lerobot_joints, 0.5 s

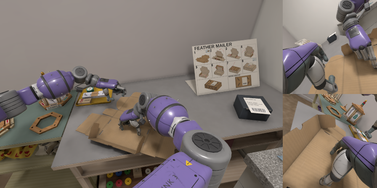R joints 106 31 -86 79 105 -55 -51, 553 -34 17, 1 0 -100, 4 100 0, 51, tips 15 1 124, 16 90 125, 6 44 73, -10 40 65. L joints 103 33 -68 64 117 -51 -58, 660 68 110, 13 -35 -93, -33 87 -37, 30, tips 16 -16 107, 16 -77 108, 6 -44 74, -10 -40 66. Torso joints 333. Base. Camera 146 -297 558, 75 34 -57, 37 -93 -7
{"right_j1.pos": 105.8, "right_j2.pos": 31.3, "right_j3.pos": -86.3, "right_j4.pos": 78.6, "right_j5.pos": 104.8, "right_j6.pos": -55.3, "right_j7.pos": -51.1, "right_grip.pos": 54, "right_thumb_x.pos": 14.9, "right_thumb_y.pos": 0.7, "right_thumb_z.pos": 124.3, "right_index_x.pos": 15.8, "right_index_y.pos": 90.5, "right_index_z.pos": 125.4, "right_middle_x.pos": 6.4, "right_middle_y.pos": 43.8, "right_middle_z.pos": 72.9, "right_ring_x.pos": -9.8, "right_ring_y.pos": 40.3, "right_ring_z.pos": 64.6, "left_j1.pos": 102.6, "left_j2.pos": 32.9, "left_j3.pos": -68.0, "left_j4.pos": 63.9, "left_j5.pos": 116.6, "left_j6.pos": -51.4, "left_j7.pos": -57.8, "left_grip.pos": 31, "left_thumb_x.pos": 16.2, "left_thumb_y.pos": -16.0, "left_thumb_z.pos": 106.9, "left_index_x.pos": 16.1, "left_index_y.pos": -77.4, "left_index_z.pos": 107.5, "left_middle_x.pos": 5.8, "left_middle_y.pos": -43.7, "left_middle_z.pos": 74.4, "left_ring_x.pos": -9.9, "left_ring_y.pos": -40.3, "left_ring_z.pos": 65.8, "t1.pos": 333.0, "forward.pos": 0.0, "left.pos": 0.0, "turn_left.pos": 0.0}

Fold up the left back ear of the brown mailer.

{"right_j1.pos": 105.8, "right_j2.pos": 30.3, "right_j3.pos": -87.7, "right_j4.pos": 77.5, "right_j5.pos": 103.4, "right_j6.pos": -55.5, "right_j7.pos": -50.2, "right_grip.pos": 54, "right_thumb_x.pos": 14.8, "right_thumb_y.pos": 0.7, "right_thumb_z.pos": 124.3, "right_index_x.pos": 15.4, "right_index_y.pos": 92.6, "right_index_z.pos": 125.4, "right_middle_x.pos": 6.4, "right_middle_y.pos": 43.8, "right_middle_z.pos": 72.4, "right_ring_x.pos": -9.8, "right_ring_y.pos": 40.3, "right_ring_z.pos": 64.7, "left_j1.pos": 103.1, "left_j2.pos": 33.7, "left_j3.pos": -68.6, "left_j4.pos": 55.7, "left_j5.pos": 114.5, "left_j6.pos": -60.1, "left_j7.pos": -63.3, "left_grip.pos": 30, "left_thumb_x.pos": 16.3, "left_thumb_y.pos": -16.0, "left_thumb_z.pos": 106.8, "left_index_x.pos": 15.4, "left_index_y.pos": -77.3, "left_index_z.pos": 107.4, "left_middle_x.pos": 5.8, "left_middle_y.pos": -43.7, "left_middle_z.pos": 74.5, "left_ring_x.pos": -9.9, "left_ring_y.pos": -39.8, "left_ring_z.pos": 66.4, "t1.pos": 332.6, "forward.pos": 0.0, "left.pos": 0.0, "turn_left.pos": 0.0}
